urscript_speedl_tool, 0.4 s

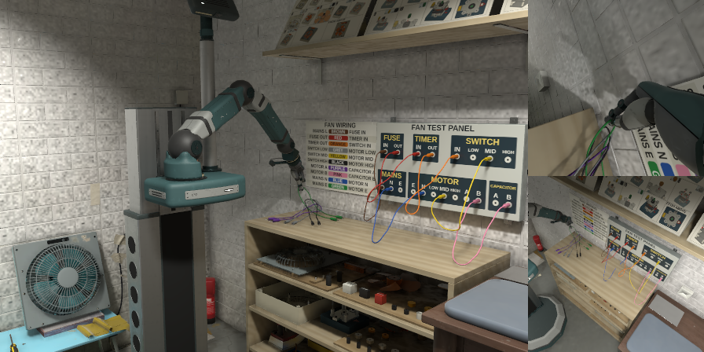R 165 346 2123, 24 97 -7, 34 -2 94, 0, tips 12 47 124, 23 44 123, 6 45 62. Base. Camera 457, 0 14 99, 100 1 0

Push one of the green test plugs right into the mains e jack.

speedl(in_tool([0.001, 0.000, -0.005, 0.01, 0.00, 0.02]), a=5)
rq_move(255)
set_thumb([0.000, 0.000, 0.000])
set_index([0.002, -0.002, -0.003])
set_middle([0.000, 0.000, 0.000])
set_base([0.000, 0.000, 0.000])
